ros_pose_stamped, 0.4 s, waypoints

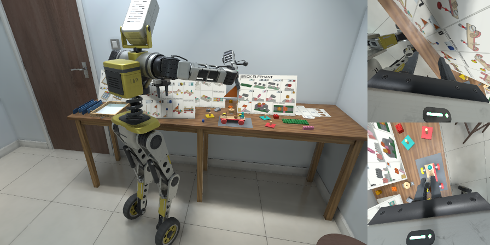R 576 -311 253, 16 -31 -94, -89 -46 0, 11. L 311 130 182, 0 0 -100, 96 -28 0, 51. Base. Camera -645 -906 643, 67 60 -44, 65 -76 -3
right_pose: {position: {x: 0.5758, y: -0.3113, z: 0.2533}, orientation: {x: 0.842, y: -0.509, z: 0.152, w: 0.094}}
right_gripper: {position: 0.0114}
left_pose: {position: {x: 0.3105, y: 0.1300, z: 0.1824}, orientation: {x: -0.800, y: -0.600, z: 0.001, w: 0.001}}
left_gripper: {position: 0.0507}
base: {forward: 0.0000, left: 0.0000, turn_left: 0.000}

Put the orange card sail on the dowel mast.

right_pose: {position: {x: 0.5765, y: -0.3110, z: 0.1871}, orientation: {x: 0.842, y: -0.509, z: 0.152, w: 0.093}}
right_gripper: {position: 0.0016}
left_pose: {position: {x: 0.3106, y: 0.1299, z: 0.1824}, orientation: {x: -0.800, y: -0.600, z: 0.001, w: 0.001}}
